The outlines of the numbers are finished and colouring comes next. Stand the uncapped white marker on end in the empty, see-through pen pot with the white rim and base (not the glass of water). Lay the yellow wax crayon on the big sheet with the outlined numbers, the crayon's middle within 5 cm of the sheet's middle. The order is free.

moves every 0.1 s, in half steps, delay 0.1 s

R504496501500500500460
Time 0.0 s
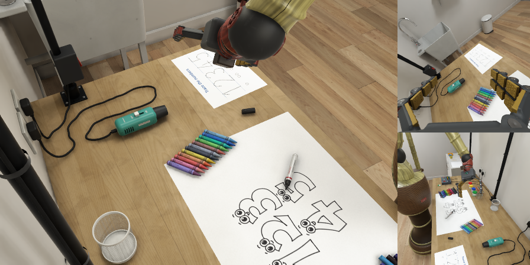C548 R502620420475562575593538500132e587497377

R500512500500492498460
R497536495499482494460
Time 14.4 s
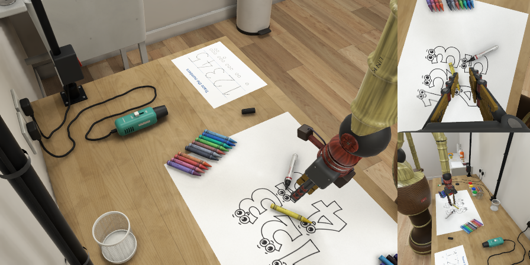C548 R555688374483597519575500567030e583519363

R512490554462550487500
R509490556462552487500
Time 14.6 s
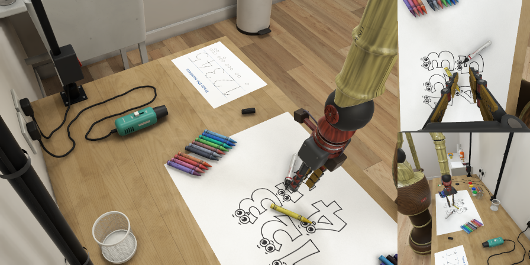C548 R555688379490599508585505552030e582517373

R509492558464552487500
R509496558464550487500
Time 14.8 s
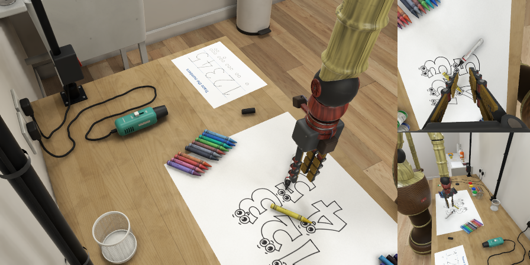C548 R556687384495600496594506535030e578515384

R511498556464548487500
R512500554462546485500e477522622
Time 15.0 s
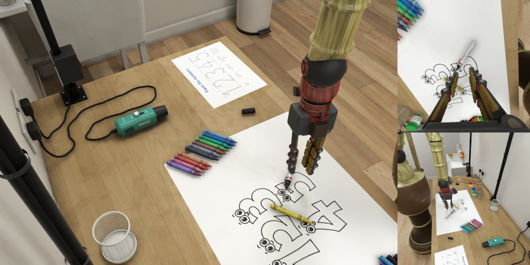C548 R556686390498599484598505517030e574514396

R510502554462544485500
R510504554464544485500
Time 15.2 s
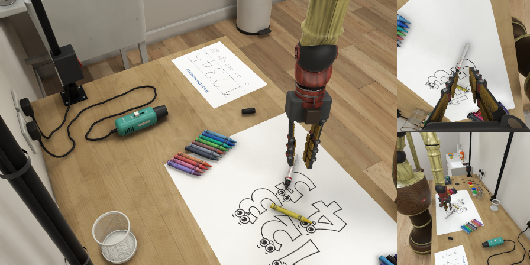C548 R557686395500596471600501501030e572516409

R510508554464542485500
R508512553462538485500
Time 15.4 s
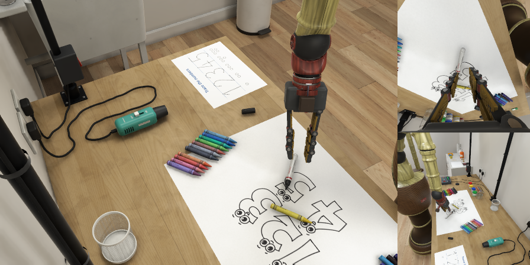C548 R557687401499592460599495485030e572519420

R508518551462534485500
R507524541468528488500
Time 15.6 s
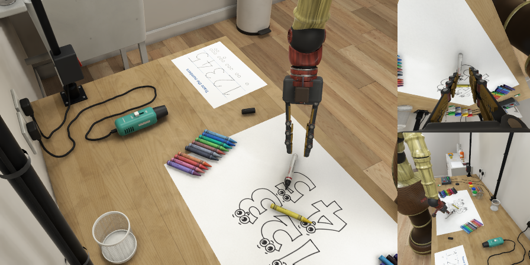C548 R558689406498585448596486474030e573524432

R506526528476520490500
R503524515485512494500
